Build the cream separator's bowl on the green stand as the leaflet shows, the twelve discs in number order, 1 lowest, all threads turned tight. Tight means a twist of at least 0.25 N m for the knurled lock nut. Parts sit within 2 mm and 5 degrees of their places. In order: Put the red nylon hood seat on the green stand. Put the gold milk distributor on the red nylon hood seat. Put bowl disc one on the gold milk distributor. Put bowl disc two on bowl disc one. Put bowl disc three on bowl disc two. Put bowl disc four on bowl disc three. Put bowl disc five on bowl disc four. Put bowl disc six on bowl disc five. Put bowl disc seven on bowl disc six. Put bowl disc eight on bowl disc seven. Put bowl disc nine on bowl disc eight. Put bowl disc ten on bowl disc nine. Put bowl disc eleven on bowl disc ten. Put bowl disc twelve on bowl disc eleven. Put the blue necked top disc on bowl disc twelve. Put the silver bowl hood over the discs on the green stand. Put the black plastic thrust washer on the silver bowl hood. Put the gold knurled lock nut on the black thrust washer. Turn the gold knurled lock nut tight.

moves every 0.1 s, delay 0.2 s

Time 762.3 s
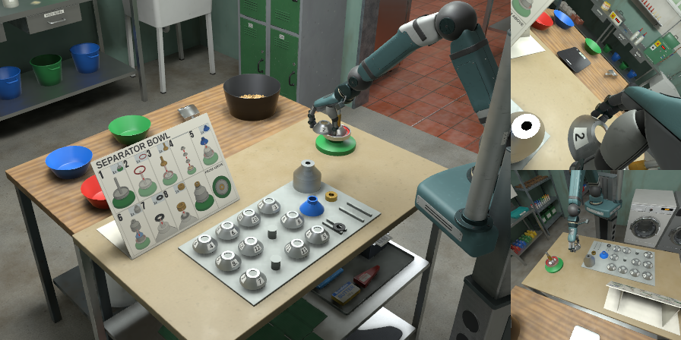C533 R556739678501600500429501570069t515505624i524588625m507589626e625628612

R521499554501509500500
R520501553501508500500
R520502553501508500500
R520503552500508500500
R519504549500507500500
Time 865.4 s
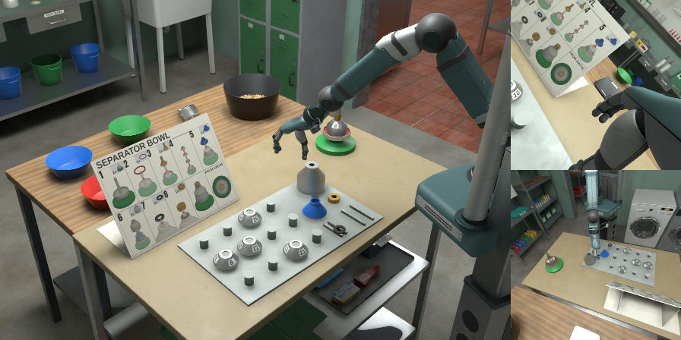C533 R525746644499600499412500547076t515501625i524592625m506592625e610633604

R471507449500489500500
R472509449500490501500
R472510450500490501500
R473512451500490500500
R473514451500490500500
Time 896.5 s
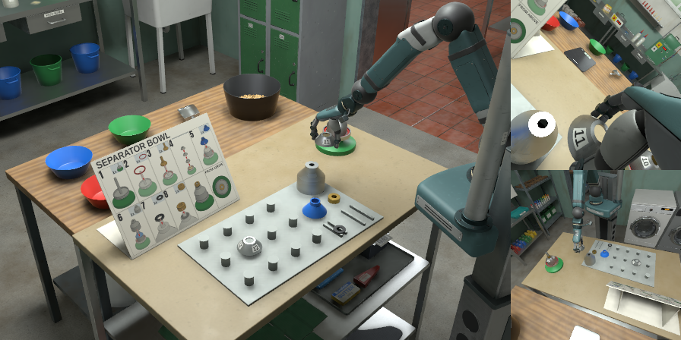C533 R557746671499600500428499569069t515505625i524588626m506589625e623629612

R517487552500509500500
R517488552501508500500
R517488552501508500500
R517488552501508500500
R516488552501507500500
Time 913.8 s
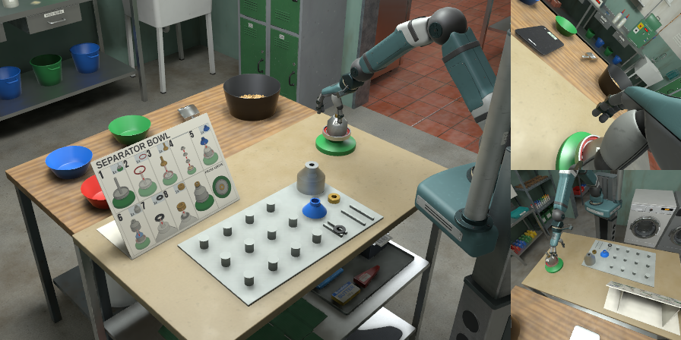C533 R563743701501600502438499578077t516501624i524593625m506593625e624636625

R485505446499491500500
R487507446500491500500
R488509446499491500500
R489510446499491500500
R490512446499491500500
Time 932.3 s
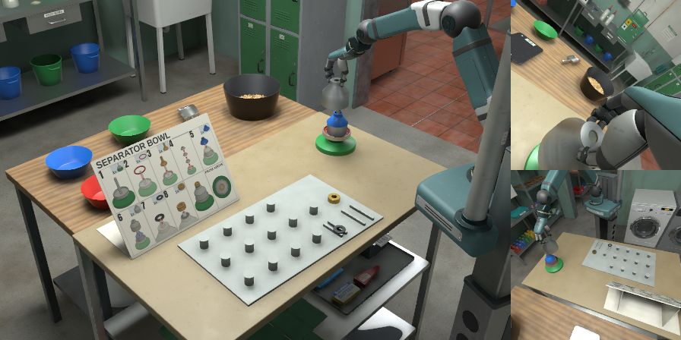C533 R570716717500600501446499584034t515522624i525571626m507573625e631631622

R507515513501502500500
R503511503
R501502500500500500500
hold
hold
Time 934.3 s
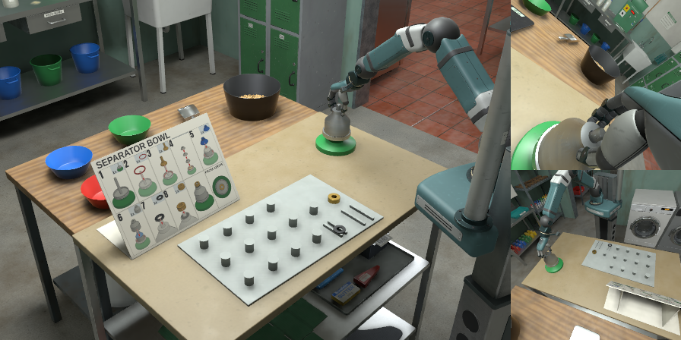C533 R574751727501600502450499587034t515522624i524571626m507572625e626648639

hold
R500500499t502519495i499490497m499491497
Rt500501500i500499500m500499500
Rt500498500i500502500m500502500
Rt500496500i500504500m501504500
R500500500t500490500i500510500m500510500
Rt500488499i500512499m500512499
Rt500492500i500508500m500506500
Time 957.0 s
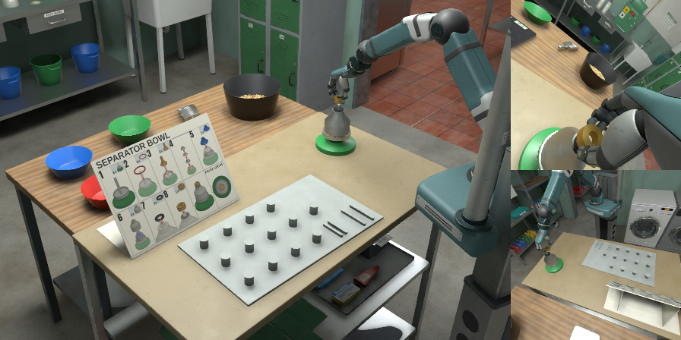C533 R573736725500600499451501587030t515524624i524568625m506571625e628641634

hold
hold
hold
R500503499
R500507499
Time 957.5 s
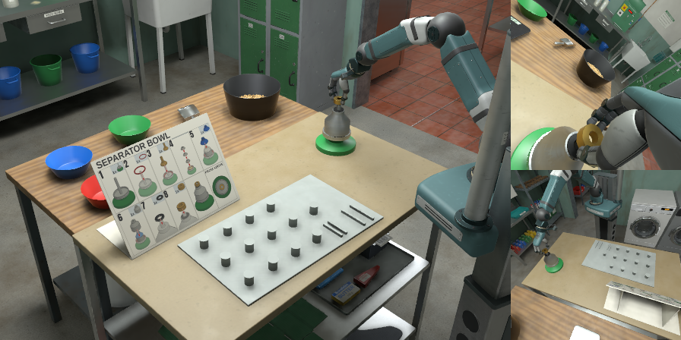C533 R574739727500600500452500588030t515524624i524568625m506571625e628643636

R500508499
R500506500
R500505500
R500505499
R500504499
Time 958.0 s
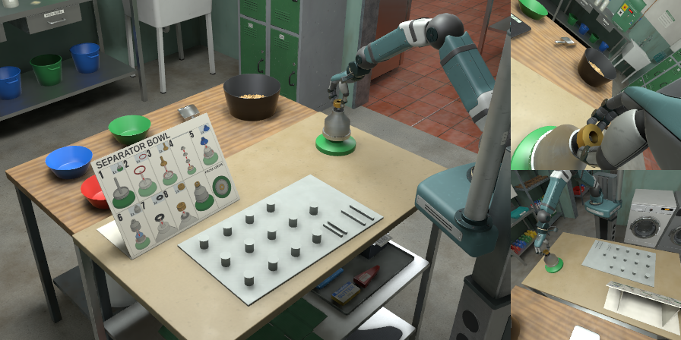C533 R574743727500600500452500588030t515524624i524568625m506571625e627645637

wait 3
Rt502525492i498487496m500486495
Rt501509498i499496499m500495499
Rt500499500i500501500m500501500
Rt500497500i500503500m500503500
Rt500495500i500505500m500505500
Rt501489500i500511500m500510499
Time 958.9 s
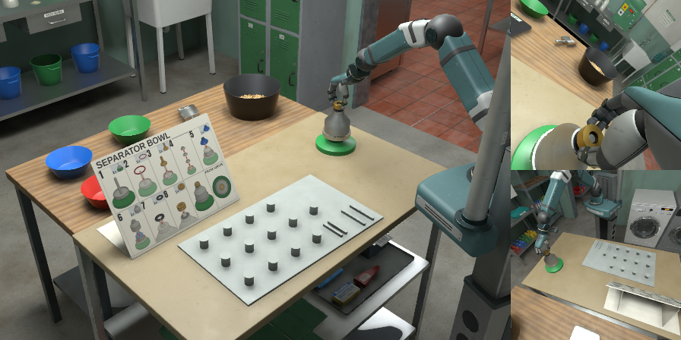C533 R574744727500600500452500588034t514522624i524570625m506573626e627645637

Rt501491500i500509500
Rt501495500i500505500m500503500
Rt500499500
hold
hold
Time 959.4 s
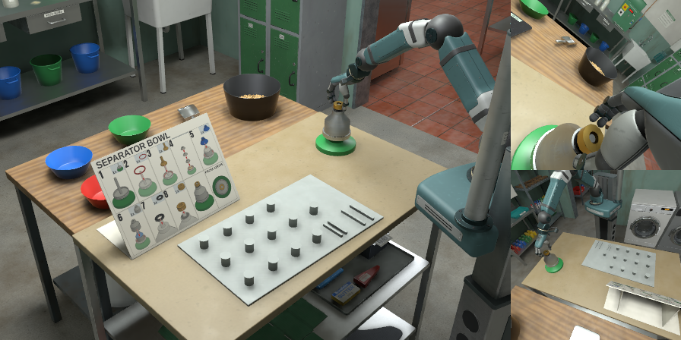C533 R574744726500600500452500588053t515513624i524580625m507583625e627645637

hold
R500502501
R501503502
hold
hold
hold
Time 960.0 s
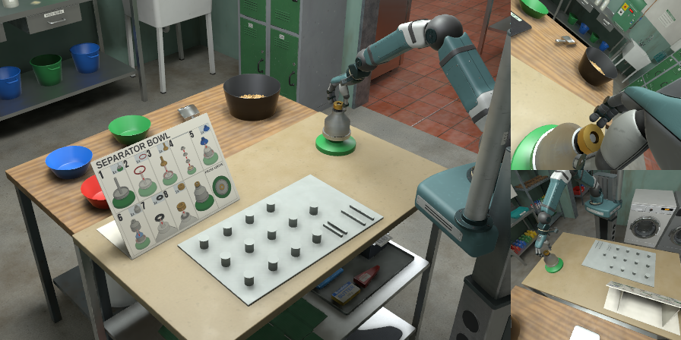C533 R574745727500600500452500588052t515513624i524580625m506581625e627645638

Rt500505500i500495500m500495500
hold
Rt500505500i500495500m500495500
Rt500504500i500495500m500495500
Rt500504500i500495500m500495500
Ri500495500m500495500
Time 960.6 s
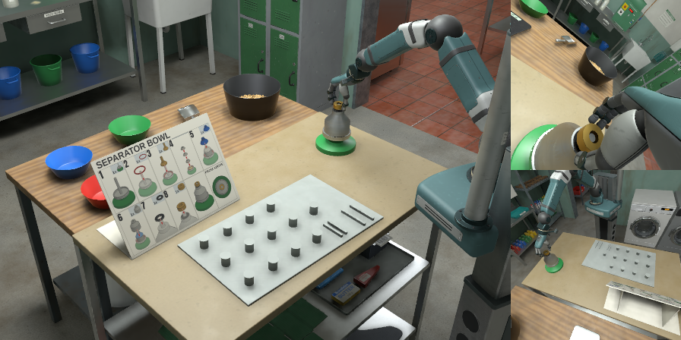C533 R574745727500600500452500588043t515517624i524576625m506576625e627645638

Rt500504500i500495500m500498500
Rt500504500i500495500m500500499
Rt500505500i500498500m500496499
Rt501518496i499492498m500489497
Rt502525493i498488497m499486496
hold
Rt502526492i498486496m499485495
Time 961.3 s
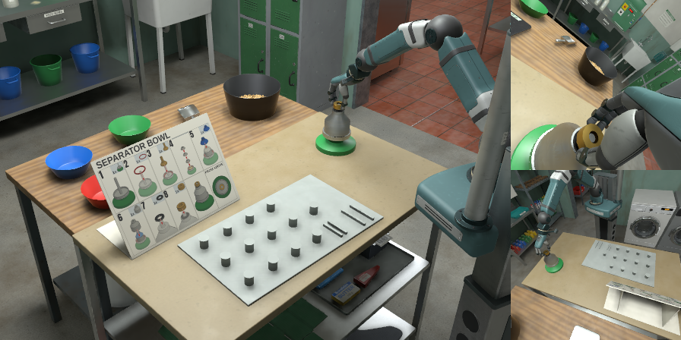C533 R574745727500600500452500588032t515523624i524569625m507571625e627645638

Rm500484495
Rt503527492
Rt503528491i498485496
R501500500m500484494
Rt503529490
Rt503530490m500483494
Ri498484495m499483494
Rt503531489
Rt502524493i498488497m499487496
Rt500508498i499496499m501495499
Rt500499500i500501500m501501500
Rt500497500i500503500m501503500
Rt500495500i500505500m500505500
Rt500490500i499512500m500511500
Rt500492500m500509499
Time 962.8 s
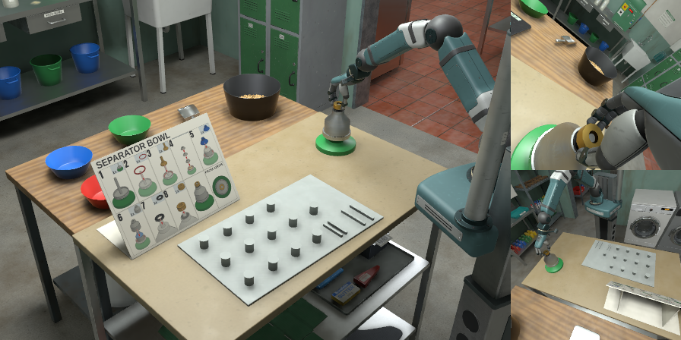C533 R574745727500600500452500588036t515521624i524571626m507573626e627645638

Rt500495500i500506500m500504499
Rt500499500
Ri500499500
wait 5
Rt500505500i500495500m500495500
hold
Rt500505500i500495500m500495500
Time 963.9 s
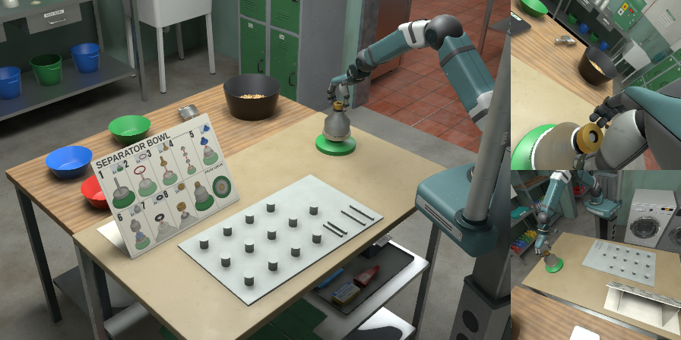C533 R574745727500600500452500588052t515513624i524580626m507581625e627645638

Rt500504500i500495500m500495500
Rt500504500i500494500m500495500
Rt500504500i500494500m500495500
Rt500504500i500494500m500495500
Rt500504500i500499500m500501500
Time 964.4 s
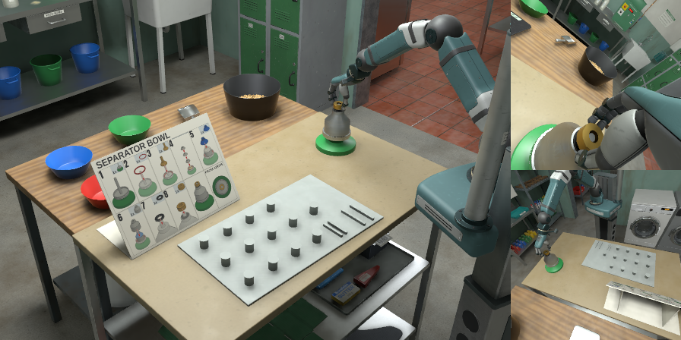C533 R574745727500600500452500588038t515519624i524573626m507573625e627645638

Rt500506499i500496499m500497499
Rt501519495i499489497m499491497
Rt503531489i498482494m499483494
R500500500t503534487i497481494m499482493
Rt503534487i497480494m500482493
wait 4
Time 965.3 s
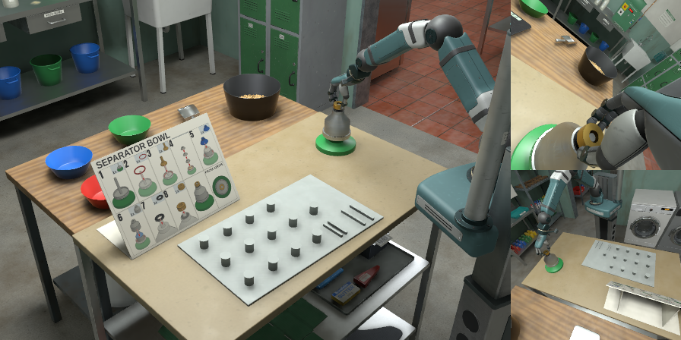C533 R574745727500600500452500588031t515523624i524569625m506570625e627645638

hold
Rt501518495i498490497m500491497
Rt499500500i500499500m500499500
Rt500498500i500502500m500502500
Rt500497500i500504500m500504500
Rt500491500i500511500m500510500
Rt500489500i499512500m500512500
Rt500493500i499508500m500506500
Rt500498500i500502500m500501500
Rt500501500i500499500m500498500
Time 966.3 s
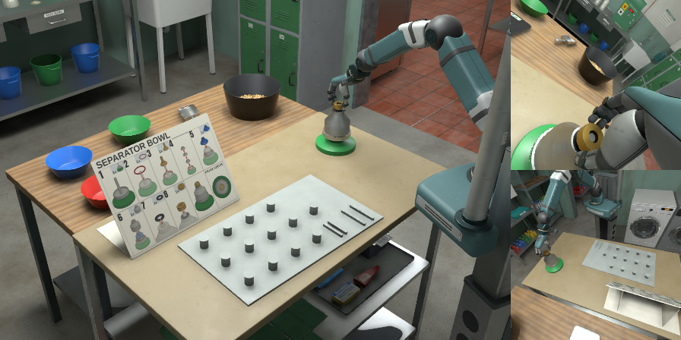C533 R574745727500600500452500588049t515515624i524579626m506580625e627645638

hold
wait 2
R496501507
R492503513
R489503510
R487501504500499500500t500503500
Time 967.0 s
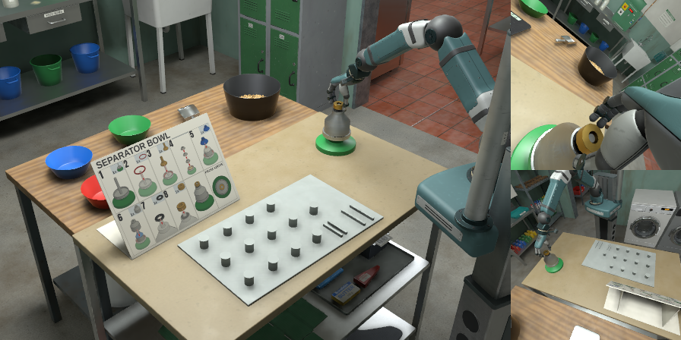C533 R573745728500600500452500588052t515513624i524581626m506581625e627646638

R486500503t501508500
R486501507500499500500t502511500
R489500512t501514500
R493500515t499516500
R498500517t496516500
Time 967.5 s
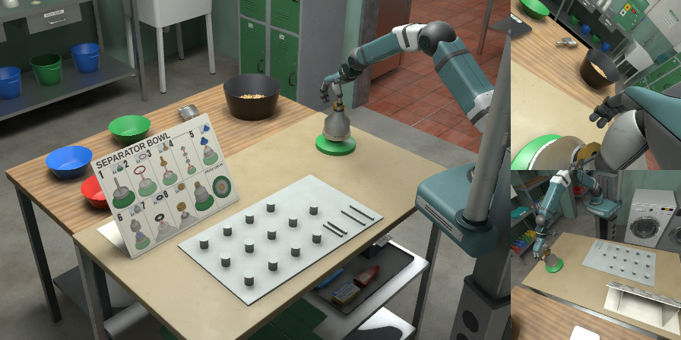C533 R567745731500600499450501587061t518504624i524581626m506581625e623653641

R503501515501501500500t493512499
R509501512501502500500t490508499
R512501508t490502499
R513501502500502500500t491497500
R514501497t493493500
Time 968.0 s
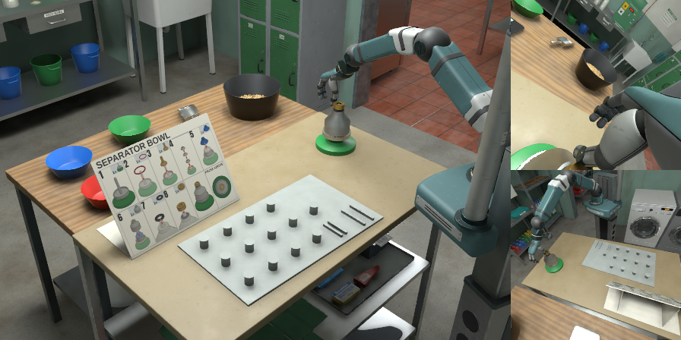C533 R568745739500600500453500588041t518525623i524581626m506581625e624657645

R513501492t496489501
R511501488500500500500t499486501
R507501485t502484502
R502501483500499500500t505484502
R496501483500498500500t508486501
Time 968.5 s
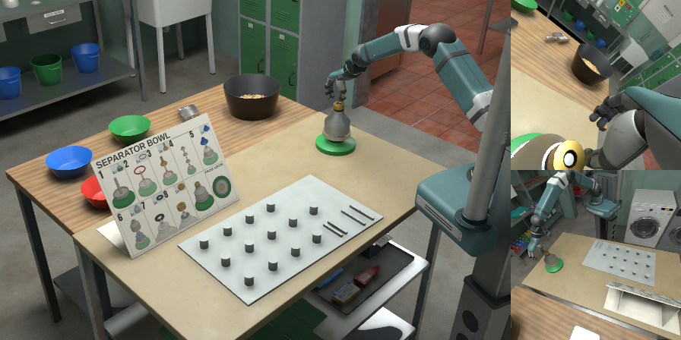C533 R574745737500600500454500589043t507522623i524581626m506581625e626652642

R491500486500498500500t512492501
R488500492500498500500t513498501
R487500498t511503501
R488501503500499500500t507506500
R489500506500499500500t503507500
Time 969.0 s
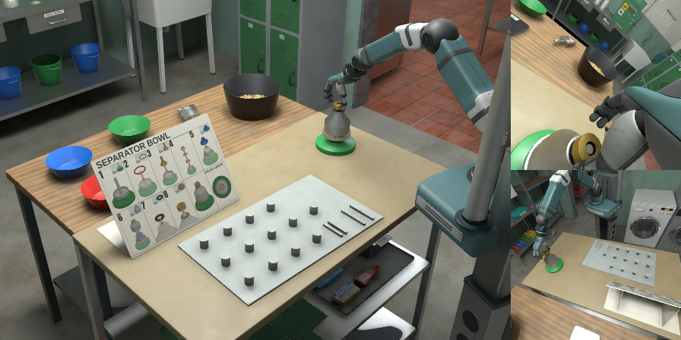C533 R571745730500600500451500587062t514504624i524581626m506581625e625649640

R491499510t500508500
R494500513t497508500
R499500515500501500500t496509500
R504500515500502500500t494509500
R509501512
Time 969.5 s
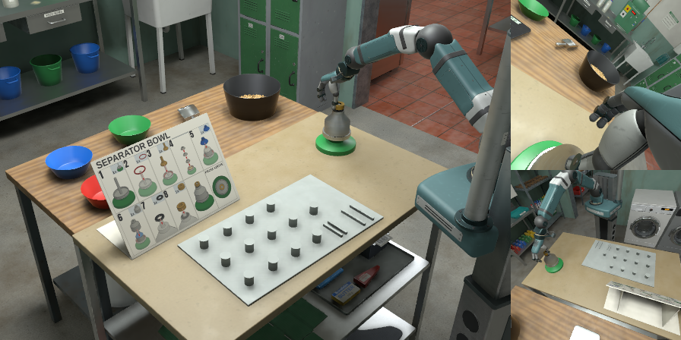C533 R565745734500600500450500587056t523509624i524581626m506581625e622655643

R512501508500502500500t490502500
R514502502t488498500
R515502496500501500500t487494500
R514502491t489489500
R511502487500500500500t493485500
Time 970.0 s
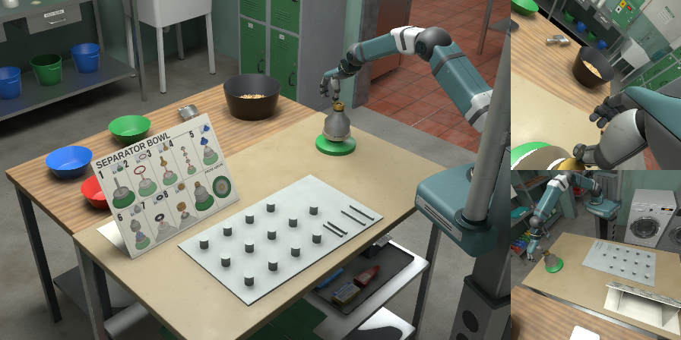C533 R570745740500600500454500589040t518525623i524581626m506581625e625655644

R507502484t498483500
R502502483500499500500t502484501
R496501484500498500500t506488501
R492500487500498500500t509493501
R489500492500498500500t511498501
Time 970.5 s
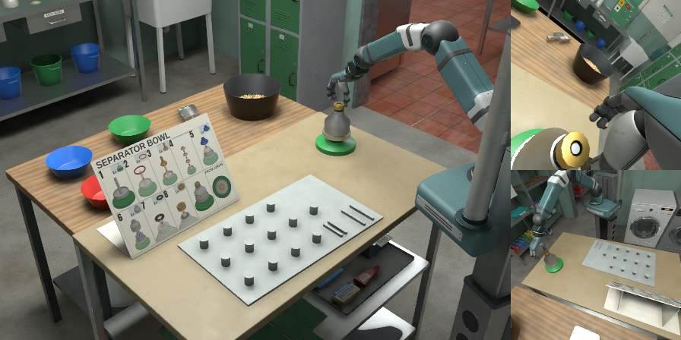C533 R574746733500600500454500589056t504510623i524581626m506581625e626650641

R487500496500498500500t511503501
R487500502t508506501
R488500507500499500500t506509501
R491500511t503510500
R494500514t500512500
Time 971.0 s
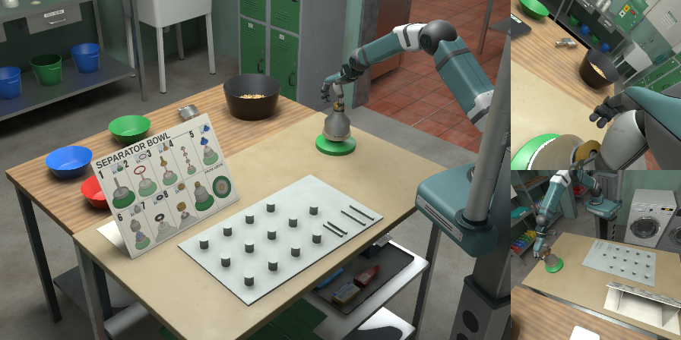C533 R568745731500600500451500587062t517503624i524581626m506581625e624650640

R499500515500501500500t497512500
R504500515500502500500t495511500
R509500512t493508500
R512501508500502500500t491503500
R513502502t489498500
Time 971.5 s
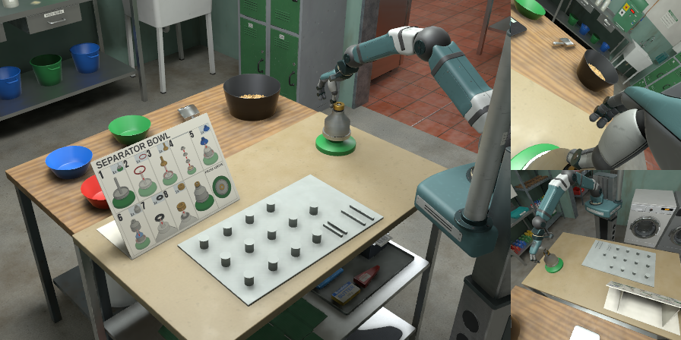C533 R566745738500600500452500588047t525518624i524581626m506581625e623657644

R514502496500501500500t488494500
R514502491t490490500
R512502487500500500500t493486501
R507502484t498483501
R502502483500499500500t502483501
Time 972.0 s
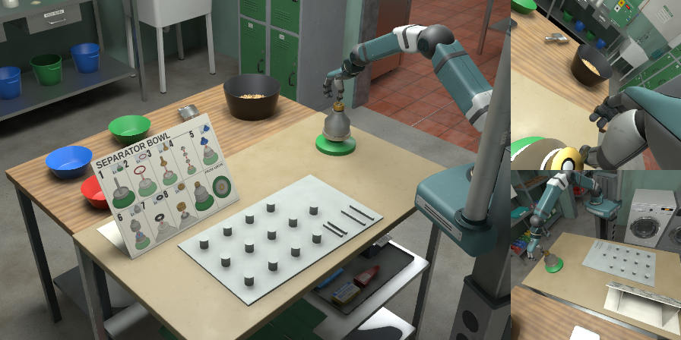C533 R573745738500600500454500589040t510526623i524581626m506581625e626653643

R496501484500498500500t506486501
R493500485500498500500t509491501
R495500485t512497501
R500500485500499500500t511502501
R503500490t504506501
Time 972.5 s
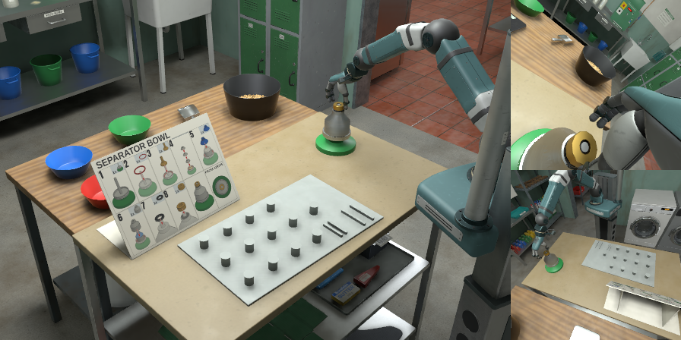C533 R572745730500600500452499588061t510505624i524581626m506581625e626648639

Rt500507500
Rt498506500
Rt499504500
R500500501
R499500507
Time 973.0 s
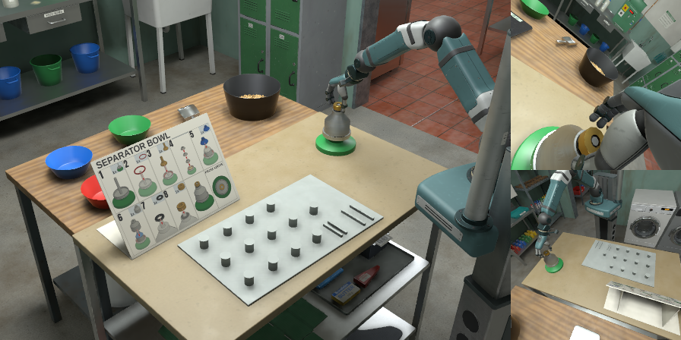C533 R572745727500600500451500587054t515512624i524581626m506581625e626646638

R498500513500501500500
R493500510500500500500
R489500504500499500500
R486500504t499508500
R486500507500499500500t500511500
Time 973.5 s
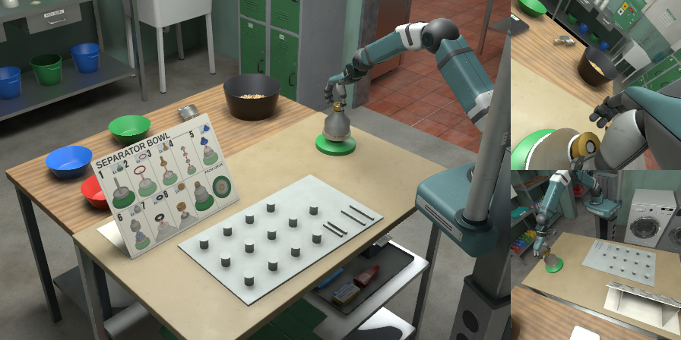C533 R571745730500600500451500587059t515506625i524581626m506581625e625649640

R489500511t499514499
R493500514t497515499
R498500516t495516499
R503500516501501500500t492512499
R508500513501501500500t489509499
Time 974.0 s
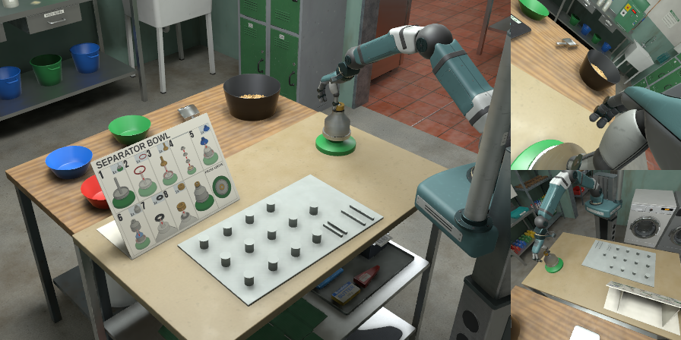C533 R565745733500600499451501587055t521511624i524581626m506581625e623654642

R510501509500501500500t489502499
R512501503500502500500t492497500
R513501499t495494501
R513500494500501500500t498491501
R512500490t499489501
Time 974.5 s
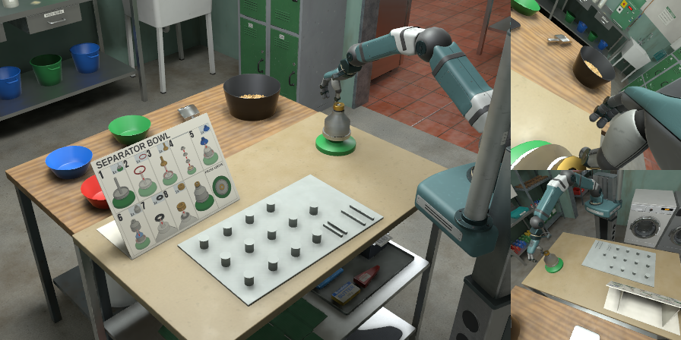C533 R569745739500600500453500588041t512524623i524581626m506581625e624656645

R508500487500500500500t502486501
R504501485t505485501
R498501484500499500500t508486501
R493500485500498500500t511490501
R489499490500498500500t513496501
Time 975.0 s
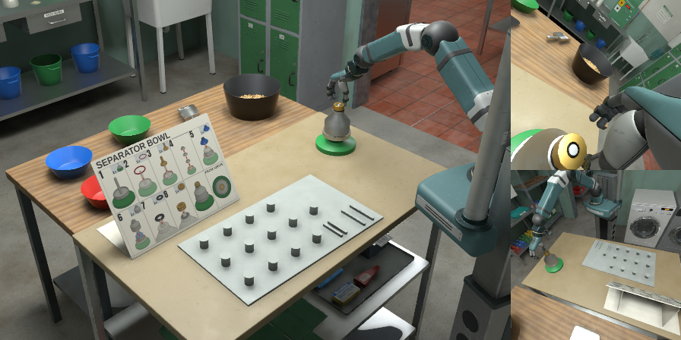C533 R574745735500600500454500589049t505516623i524581626m506581625e626651642

R487500495500498500500t511501501
R488500501t507505501
R488500504500499500500t503507501
R489500507t501508501
R491500511t498509500
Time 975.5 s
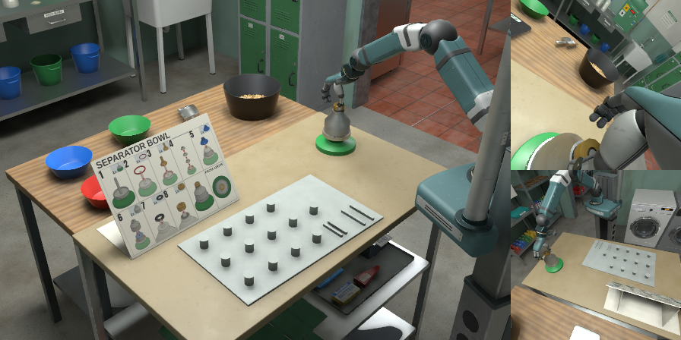C533 R568745731500600500451500587061t520505624i524581626m506581625e624651640

R496500514t496509500
R500500515500501500500
R505500514500502500500t493508499
R509500512t491505499
R507501513501501500500t489501499
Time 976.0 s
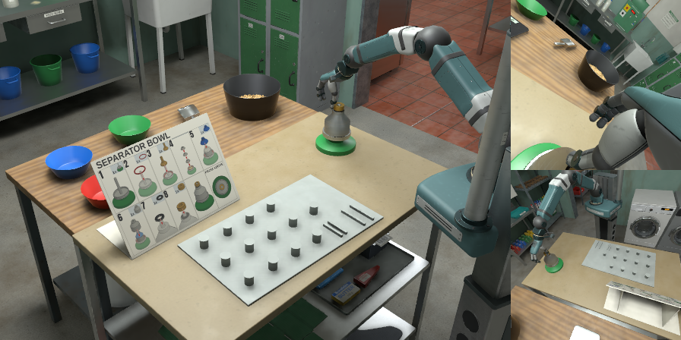C533 R565745737500600500451500587050t524515625i524581626m506581625e623656644

R502501514t489497500
R500501510500501500500t494495500
R500500504t500495501
Rt503496501
hold
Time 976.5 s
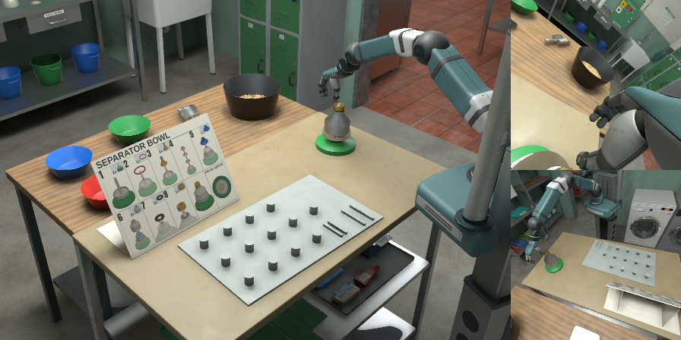C533 R568746743500600500453500588048t512517624i524581626m506581625e623660647

R500500499t502499500
R500500493500499500500
R501500487
R506499490
R511501494500501500500
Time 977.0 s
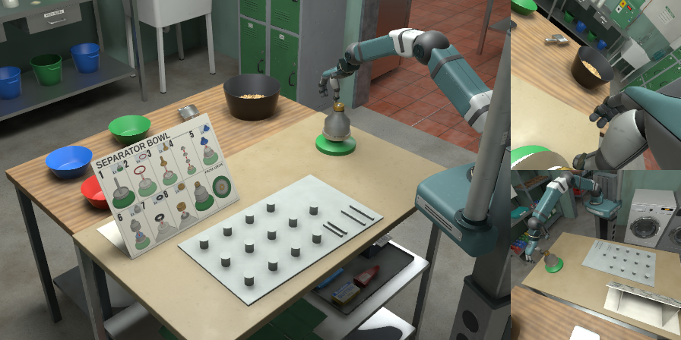C533 R568745741500600500453500588050t514515624i524581626m506581625e623658645

R514501495t501490501
R514501491499501500500t499487501
R512501487t499483501
R507502483t501479501
R502502482t505477501
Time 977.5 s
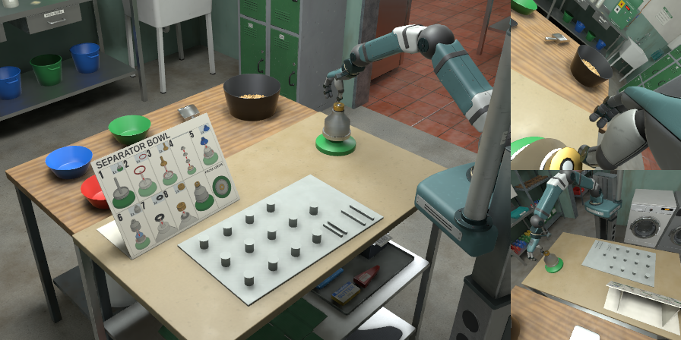C533 R572745739500600500454500589039t514526623i524581626m506581625e625654644

R498502483500499500500t510480500
R500500484500499500500t512489500
R505500486t509498500
R507500492t500508501
Rt497511501
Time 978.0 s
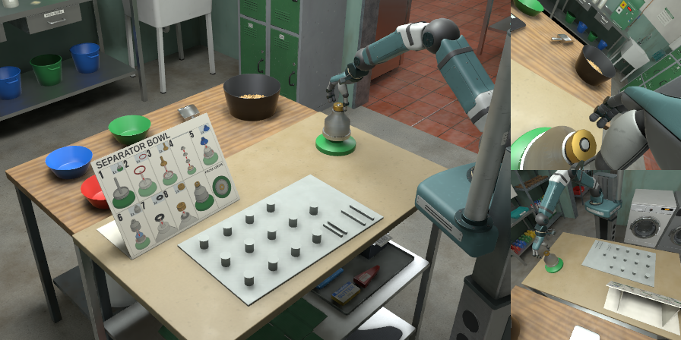C533 R574745731500600500453500588064t516502624i524581626m506581625e626648640

R500500500t496510500
Rt498506500
R500499501
R497500506
R493500511
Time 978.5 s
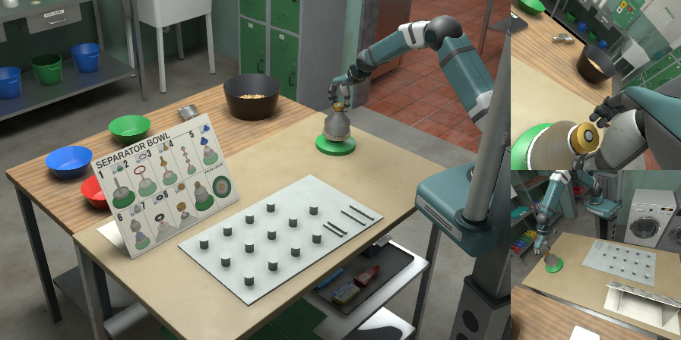C533 R575746728500600500453500588054t515512624i524581626m506581625e627646639

R490501506500499500500
R489500499t500504500
R488500498500498500500t502508500
R487500499501498500500t504509500
R486500496501498500500t504511500
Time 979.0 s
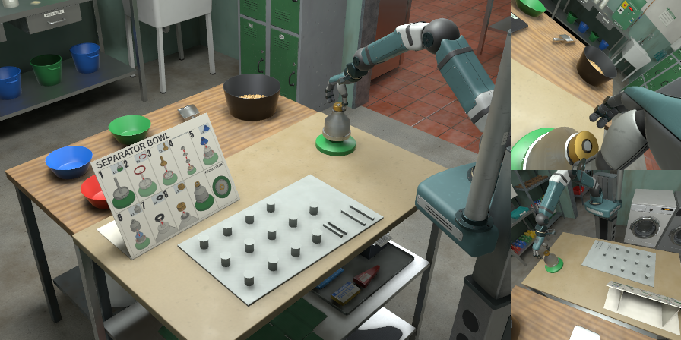C533 R572745730500600500452500588059t512507624i524581626m506581625e626649640

R487500491500498500500t504514500
R492500493t502513499
Rt500503500
Rt499497500
Rt498495500
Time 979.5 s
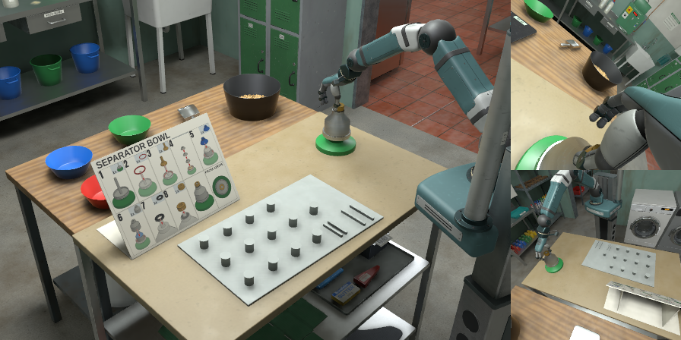C533 R566746728500600500449500586048t517518624i524581626m506581625e623649639

R499498499t499498500
R500490499501498499500t499504500i500498500m500498500
R502483499502496498500t500501500
R504485499504493496500t500507500i500496500m500497500
R506492498507489494500t500498500i500499500m500499500
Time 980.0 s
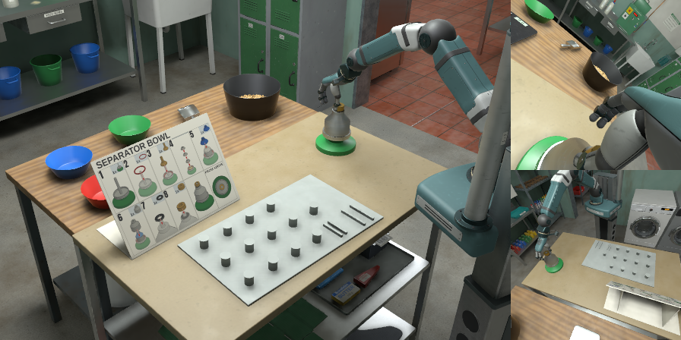C533 R566743727501600501447500585048t515517624i524580626m506580625e624647638

R507498498508487492500
R508499498508486492500
R508500498508486491500
R508500498508486491500
R508503498508487492500
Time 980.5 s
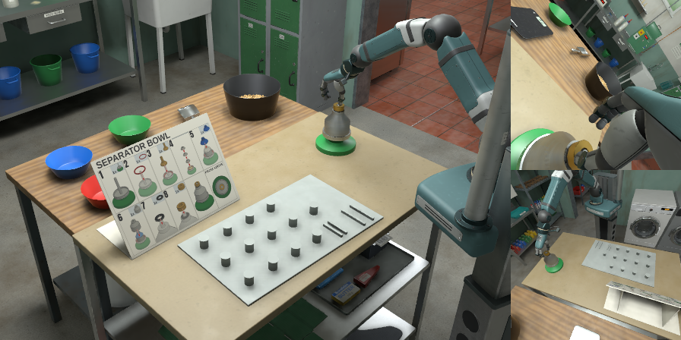C533 R570740727511599513432498573047t515516624i524578626m506578625e625644636

R507507497507488492500
R504514498504493495500
R501519500
R500514501
R500504500501500500500
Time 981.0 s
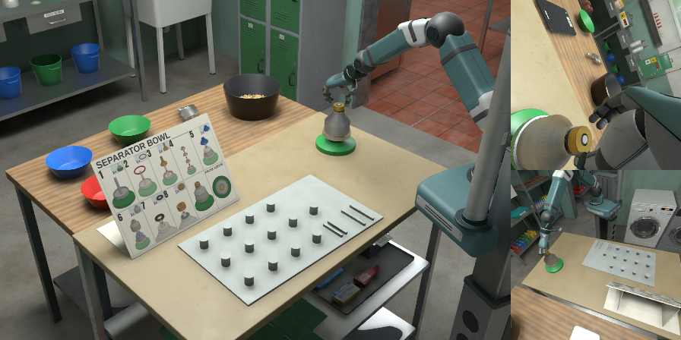C533 R574742726520594529418500557047t515516624i524578626m506578625e626643635

R501500499
R501499499500500500500
R500500500t500505500i500494500m500495500
hold
R500500500i500494500m500495500
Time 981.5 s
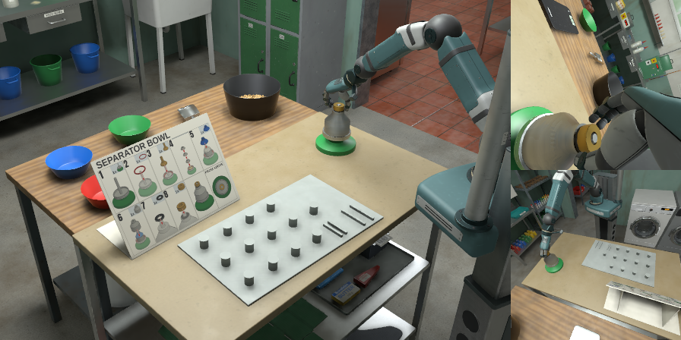C533 R574746726520594529418500557047t515516624i524578626m506578625e626644636

Rt500504500i500494500m500495500
Ri500494500m500495500
Rt500499500i500499500m500495500
Rt500506499i499496499m500498499
Rt502520495i499489497m500492497
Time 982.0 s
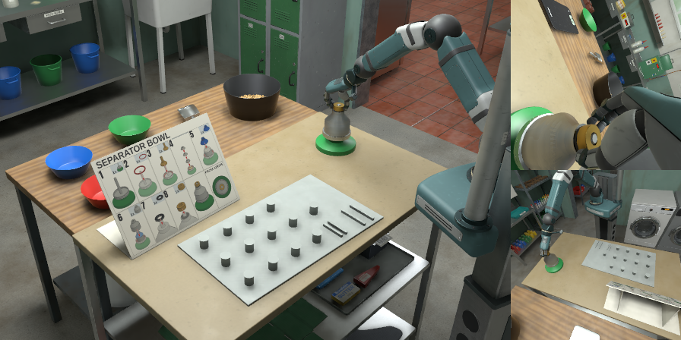C533 R573746727520594529418500557036t515519624i524570626m506570626e625644636

Rt503533490i498483495m499486495
Rt504535488i498481494m499484494
R500500500499501500500t504535487i497481494m499483493
R500499501496505503500t504535487i497481494
R501499502494510505500
R501499503492512507500
R501499503492513507500
